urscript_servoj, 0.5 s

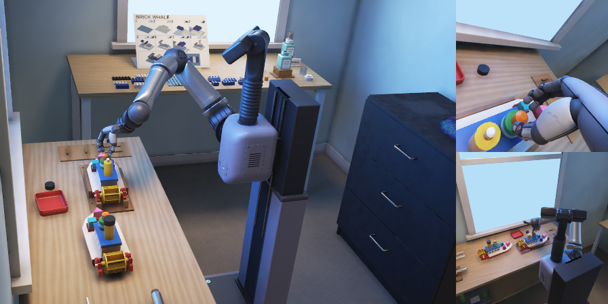R joints 143 30 46 113 89 78 -46, 506 -124 147, 22 11 -97, 50 -87 2, 29, tips 13 19 104, 19 60 106, 5 59 105, -8 34 55. Torso joints 624. Base. Camera 757 1561 1063, -34 -82 -46, -94 33 11
servoj([2.5034, 0.5246, 0.7943, 1.9768, 1.5532, 1.3587, -0.8041])
rq_move(165)
set_thumb([0.013, 0.019, 0.104])
set_index([0.019, 0.060, 0.106])
set_middle([0.005, 0.059, 0.105])
set_ring([-0.008, 0.034, 0.055])
set_torso([0.624])
set_base([0.000, 0.000, 0.0000])

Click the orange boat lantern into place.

servoj([2.4865, 0.4708, 0.8180, 1.8632, 1.6631, 1.4406, -0.9582])
rq_move(208)
set_thumb([0.013, 0.025, 0.104])
set_index([0.020, 0.053, 0.105])
set_middle([0.005, 0.052, 0.105])
set_base([0.000, 0.000, -0.0001])
